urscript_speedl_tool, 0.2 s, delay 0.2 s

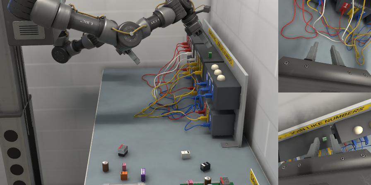R 287 501 1623, 59 81 -6, -9 -1 -100, 32. L -23 650 1848, 62 78 -4, 6 -10 -99, 37. Base. Camera 813, -1 41 91, 100 2 0

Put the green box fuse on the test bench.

speedl(in_tool([0.000, 0.000, 0.000, 0.00, 0.00, 0.00]), a=5) # right
rq_move(181) # right
speedl(in_tool([0.000, 0.000, 0.000, 0.00, 0.00, 0.00]), a=5) # left
rq_move(170) # left
set_base([0.000, 0.000, 0.00])
